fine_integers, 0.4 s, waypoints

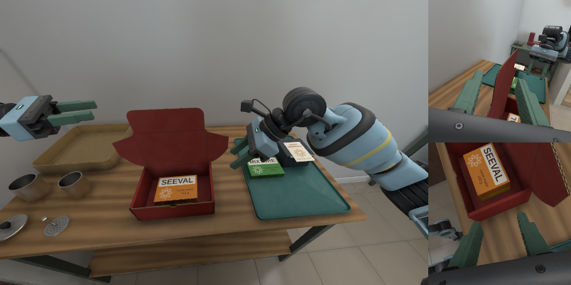R 490 -93 196, 11 59 -80, 98 -18 0, 48. L 550 272 334, 33 -94 -5, -94 -32 -8, 44. Base. Camera 206 -7 499, 76 -7 -65, -9 -100 0
48991,-9284,19572,-20363,-16972,-6717,4773,54988,27217,33368,14684,-11328,14702,4412,0,0,0

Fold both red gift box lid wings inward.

52330,-11948,21388,-19418,-16357,-7780,4473,55725,28883,28688,16718,-13385,12213,4412,9,-8,0
